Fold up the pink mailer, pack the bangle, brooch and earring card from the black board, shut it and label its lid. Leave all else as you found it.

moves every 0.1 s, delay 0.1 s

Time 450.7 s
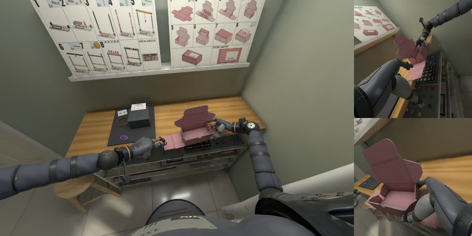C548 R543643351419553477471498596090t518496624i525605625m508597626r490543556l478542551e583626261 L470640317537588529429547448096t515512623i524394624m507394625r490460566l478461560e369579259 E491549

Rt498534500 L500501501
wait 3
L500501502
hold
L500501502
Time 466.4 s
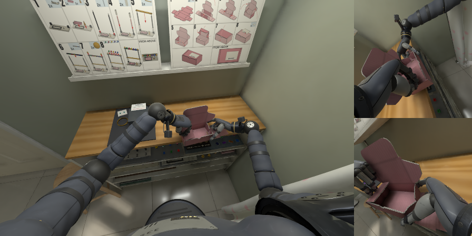C548 R542643351419553475470500595096t515489623i523598626m506606625r490541564l478540558e583626262 L507631338507600503404507474000t515462623i523453624m506451623r490459563l479461557e425611283 E491549

R500500500500500500500 L500500500t501491497i499503499m500504499r500500499
Ri500498501r500499501l500499502 Lt502489497i499504499
Rl500499501 Lt502489496i499504498m499504498
Ri500498501 Lt502487496i499505498m499505498r500499499l501500499
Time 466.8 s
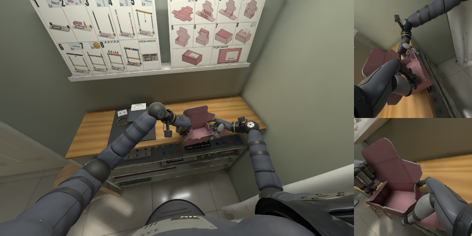C548 R542642350419553474470501595096t514490623i523599626m506606625r490540566l479539560e583626262 L507631338507600502404507474000t515461623i523453624m506453623r490459562l478460556e425610283 E491549

Rt500506502 Lt502486494m499506497
Lt501493497i500502499m500502499r500500497l501499498
Rt501506501i500497500l500500499 Lt500502500i501498500m501498501r500500497l500500498
L500502500l500500498
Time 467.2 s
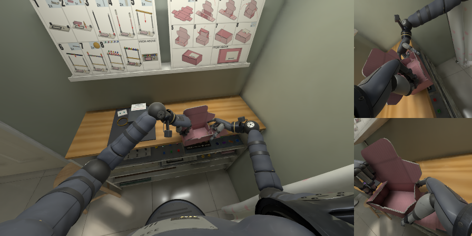C548 R542642351419553475470500595096t514489623i523601626m506606625r490540566l479539560e583626262 L507631338507600502404507474000t515461623i523453624m505453623r490459560l479459554e425610283 E491549

Ri500498500 Li500498501r500499499
R500500499 L499504499r500499501l500500501
R500500499500501501500t501503501i499497501 L499505499t500499500
R500500499t501500500 Lt501495499i500501500m500501500r500500502l500500502
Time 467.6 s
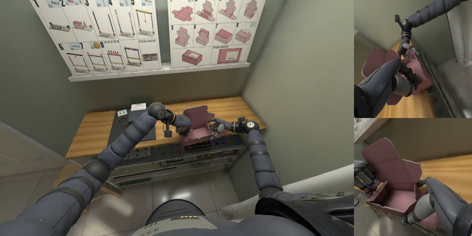C548 R542642350419553475470500595096t515492624i523600626m506606625r490540566l479539559e583626261 L507631337507600502404507474000t515463623i523452624m506452624r490458559l478460553e425611282 E491549

Lt503479492i498508496m499509495
Lt503481493m499508496r500499497l500499498
Rt502502500 Lt501491497i499503498m499503498r500499497
Rt502502500i500497501 Lt500501500i500497501m498498501
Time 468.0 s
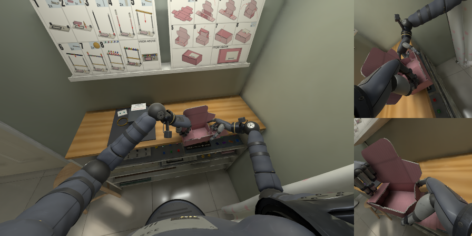C548 R542642350419553475471500596096t515490623i523599626m506606625r490540566l479539559e583626261 L507631337507600502404507474000t515460623i523454624m507453623r490457558l478459553e425611282 E491549

Lm499498501r499500498l500500498
R500500499 Lt500501500r499500500l501500500
R500499497 Lr500501502l501501501
Ll501501502
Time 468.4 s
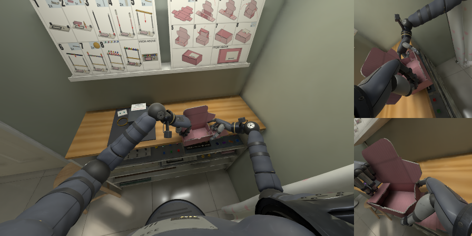C548 R542642350419553475471500596096t516491623i523599626m506606625r490540566l479539559e583626260 L507631337507600502404507474000t515462623i523453624m506452624r490458557l478459552e425611282 E491549

Ri501497501 Lr500501502l500501502
hold
Lr500500501l500500501
hold
Rt499501500i501497500 Lt501498500i500499500
hold
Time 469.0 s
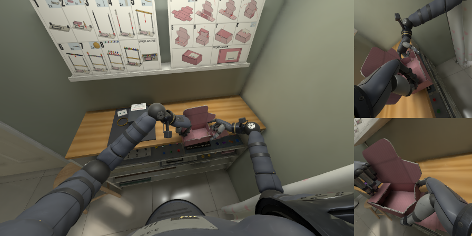C548 R542642349418552476471500596096t516491623i523600626m506606625r490540566l479539559e583626260 L507631337507600502404507474000t515462623i523453624m506452624r490459560l478460554e425611282 E491549

Ri501498500
hold
Li500500501
Ri500498501
R500500500i500496501
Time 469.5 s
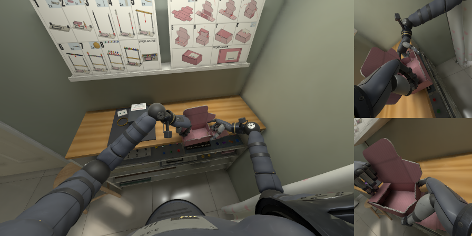C548 R542642349419553475471500596096t515491623i524599626m506606625r490540566l479539559e583626260 L507631337507600502404507474000t515462623i523453624m506452624r490458560l478460554e425611282 E491549

hold
hold
Ri499497501
hold
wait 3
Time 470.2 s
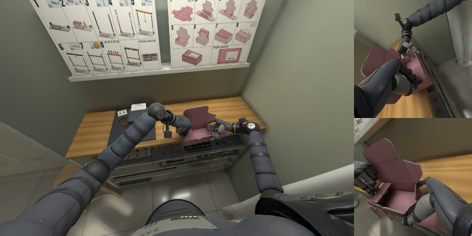C548 R542642349419553475471500596096t515490623i523599626m506606625r490540566l479539559e583626260 L507631337507600502404507474000t515462623i523453624m506452624r490458560l478460554e425611282 E491549

Ri501497501
Ri501498500
hold
hold
hold
Rt501501500i500497501
hold
hold
Ri500498501
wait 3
